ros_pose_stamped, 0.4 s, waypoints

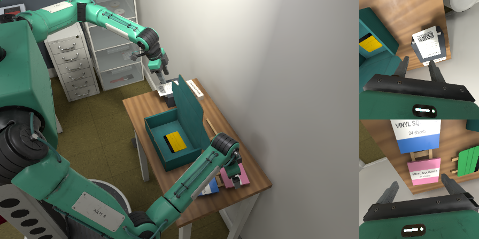R 686 -277 88, 27 0 -96, 9 100 3, 110. L 592 229 177, 28 -12 -95, 52 85 5, 51. Base. Camera 293 -730 1065, 24 60 -76, 94 -35 1
right_pose: {position: {x: 0.6856, y: -0.2765, z: 0.0881}, orientation: {x: 0.045, y: 0.990, z: 0.008, w: 0.135}}
right_gripper: {position: 0.1100}
left_pose: {position: {x: 0.5924, y: 0.2289, z: 0.1774}, orientation: {x: 0.269, y: 0.950, z: -0.019, w: 0.154}}
left_gripper: {position: 0.0511}
base: {forward: 0.0000, left: 0.0000, turn_left: 0.000}

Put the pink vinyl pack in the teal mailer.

right_pose: {position: {x: 0.7097, y: -0.2613, z: 0.0810}, orientation: {x: 0.076, y: 0.990, z: -0.010, w: 0.118}}
left_pose: {position: {x: 0.6536, y: 0.2355, z: 0.1754}, orientation: {x: 0.408, y: 0.903, z: -0.036, w: 0.128}}
base: {forward: 0.0000, left: 0.0003, turn_left: 0.000}
